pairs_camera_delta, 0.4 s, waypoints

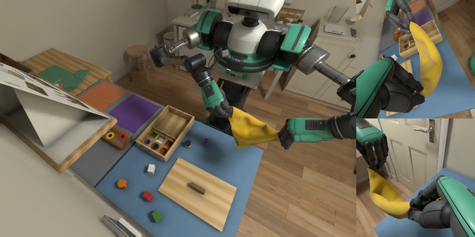R 198 -32 618, 68 50 54, -7 78 -63, 0, tips 14 43 125, 22 53 126, 3 52 126, -13 47 122, -28 48 110. L 363 66 537, 6 53 84, 93 28 -24, 0, tips 16 -38 125, 22 -51 126, 3 -47 126, -12 -47 122, -27 -49 109. Base. Camera 1534, -3 -64 -77

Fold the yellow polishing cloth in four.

R: position x=-8 y=-27 z=-26 rotation rx=+2.4 ry=-18.2 rz=+17.3 thumb thumb_x=+2 thumb_y=+11 thumb_z=-4 index index_x=-2 index_y=-8 index_z=-2 middle middle_x=+0 middle_y=-3 middle_z=-1 little little_x=+0 little_y=+0 little_z=+0 | L: position x=-2 y=+37 z=+64 rotation rx=+6.0 ry=-3.9 rz=-8.5 thumb thumb_x=+1 thumb_y=-12 thumb_z=-4 index index_x=-1 index_y=+8 index_z=-3 middle middle_x=+1 middle_y=+3 middle_z=-2
